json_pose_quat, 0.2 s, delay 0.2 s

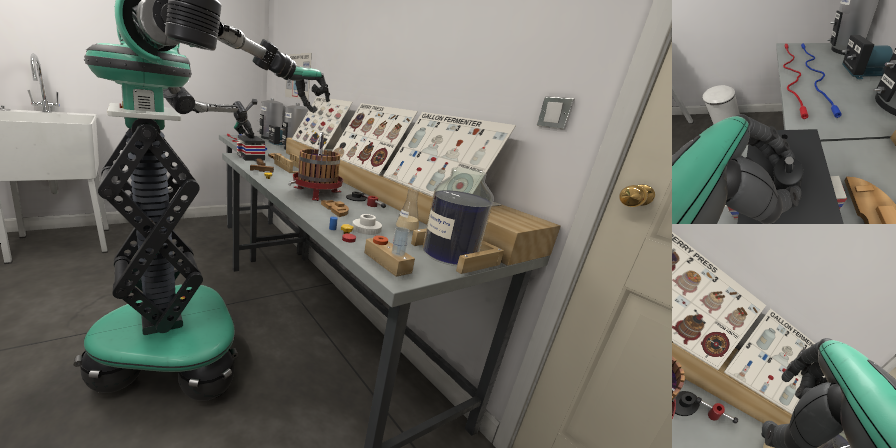R 466 -257 1147, 51 0 -86, 86 0 51, 32, tips 15 14 124, 15 79 125, 6 44 74, -10 40 66, -22 39 59. L 522 668 911, 58 16 -80, 23 -97 -3, 26, tips 14 -27 124, 23 -67 125, 6 -68 124, -10 -43 56, -22 -42 51. Base. Camera -77 -1330 1184, 49 80 -35, 87 -49 10
{"right": {"position": [0.466, -0.257, 1.147], "rotation": [0.185, 0.683, 0.682, 0.187], "gripper": 0.032, "thumb": [0.015, 0.014, 0.124], "index": [0.015, 0.079, 0.125], "middle": [0.006, 0.044, 0.074], "ring": [-0.010, 0.040, 0.066], "little": [-0.022, 0.039, 0.059]}, "left": {"position": [0.522, 0.668, 0.911], "rotation": [0.052, -0.942, -0.106, -0.315], "gripper": 0.026, "thumb": [0.014, -0.027, 0.124], "index": [0.023, -0.067, 0.125], "middle": [0.006, -0.068, 0.124], "ring": [-0.010, -0.043, 0.056], "little": [-0.022, -0.042, 0.051]}, "base": [0.000, 0.000, 0.000]}

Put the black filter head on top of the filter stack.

{"right": {"position": [0.466, -0.258, 1.147], "index": [0.015, 0.080, 0.125], "little": [-0.021, 0.039, 0.059]}, "left": {"position": [0.522, 0.666, 0.909], "rotation": [0.052, -0.942, -0.105, -0.315], "gripper": 0.011, "thumb": [0.017, -0.059, 0.111], "index": [0.021, -0.049, 0.119], "middle": [0.007, -0.054, 0.119], "ring": [-0.011, -0.043, 0.056], "little": [-0.022, -0.042, 0.050]}}
